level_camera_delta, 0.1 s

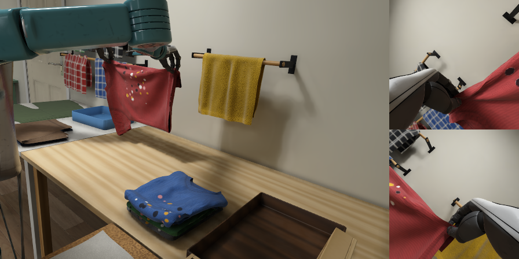R -78 80 1057, 27 79 55, 35 -61 71, 0, tips 16 43 122, 21 56 125, 4 56 124. L -398 81 1315, 27 79 55, -35 61 -71, 0, tips 15 -41 123, 21 -55 124, 5 -55 124. Base. Camera 462, 2 28 96, 100 -8 0

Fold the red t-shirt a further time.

R524506508500500500500t501511495i499490496m500499499 L524505507500501500500t502488496i499510496m500504498 B500500500
